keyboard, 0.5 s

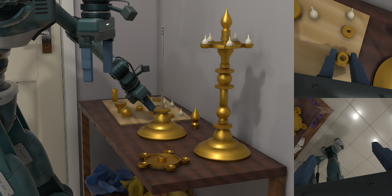R -110 179 1069, 0 100 0, -27 1 -96, 110. L 22 435 1739, 59 77 25, 40 -1 -92, 27. Base. Camera 1199, 0 22 98, 100 0 0

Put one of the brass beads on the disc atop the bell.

L> d18 r104 s30 e6 x27
